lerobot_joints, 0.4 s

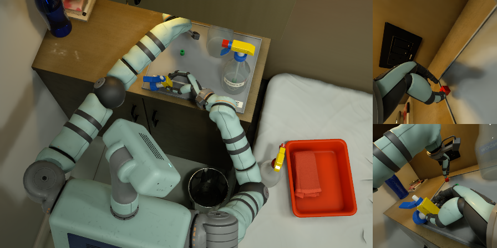R joints 52 27 -16 110 81 -62 77, 572 16 828, -20 94 -29, 98 20 -3, 18, tips 12 27 103, 20 57 105, 4 58 103. L joints 110 11 -34 27 45 -98 63, 790 77 823, -5 31 -95, -99 -14 0, 13, tips 13 -22 104, 13 -58 105, 5 -36 62. Torso joints 70. Base. Camera 0 -189 2150, 33 8 -94, 26 -97 0
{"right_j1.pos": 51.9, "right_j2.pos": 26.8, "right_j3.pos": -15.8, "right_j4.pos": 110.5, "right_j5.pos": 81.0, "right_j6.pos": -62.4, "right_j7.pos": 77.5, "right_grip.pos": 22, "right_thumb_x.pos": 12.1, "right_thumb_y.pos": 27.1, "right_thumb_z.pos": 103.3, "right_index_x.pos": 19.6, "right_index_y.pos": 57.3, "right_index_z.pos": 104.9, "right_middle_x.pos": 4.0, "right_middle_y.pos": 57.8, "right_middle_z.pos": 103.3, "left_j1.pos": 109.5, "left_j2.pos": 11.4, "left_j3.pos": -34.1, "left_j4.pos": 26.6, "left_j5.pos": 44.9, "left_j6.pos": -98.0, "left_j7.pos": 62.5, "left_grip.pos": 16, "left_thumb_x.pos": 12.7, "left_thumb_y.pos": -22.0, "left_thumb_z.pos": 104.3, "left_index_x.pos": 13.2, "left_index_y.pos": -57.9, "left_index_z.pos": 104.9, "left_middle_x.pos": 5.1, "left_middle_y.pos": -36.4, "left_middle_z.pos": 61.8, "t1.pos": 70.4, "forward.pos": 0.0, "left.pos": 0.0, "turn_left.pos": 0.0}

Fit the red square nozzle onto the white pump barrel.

{"right_j1.pos": 51.9, "right_j2.pos": 26.8, "right_j3.pos": -15.8, "right_j4.pos": 110.4, "right_j5.pos": 81.0, "right_j6.pos": -62.5, "right_j7.pos": 77.5, "right_grip.pos": 3, "right_thumb_x.pos": 14.8, "right_thumb_y.pos": 55.4, "right_thumb_z.pos": 90.0, "right_index_x.pos": 17.9, "right_index_y.pos": 42.0, "right_index_z.pos": 100.1, "right_middle_x.pos": 4.1, "right_middle_y.pos": 42.8, "right_middle_z.pos": 97.5, "left_j1.pos": 105.8, "left_j2.pos": 12.5, "left_j3.pos": -34.2, "left_j4.pos": 30.6, "left_j5.pos": 44.1, "left_j6.pos": -99.0, "left_j7.pos": 65.0, "left_grip.pos": 20, "left_thumb_x.pos": 12.6, "left_thumb_y.pos": -18.8, "left_thumb_z.pos": 104.6, "left_index_x.pos": 13.2, "left_index_y.pos": -59.2, "left_index_z.pos": 105.3, "left_middle_x.pos": 5.1, "left_middle_y.pos": -37.3, "left_middle_z.pos": 62.4, "t1.pos": 70.3, "forward.pos": 0.0, "left.pos": -0.1, "turn_left.pos": 0.0}
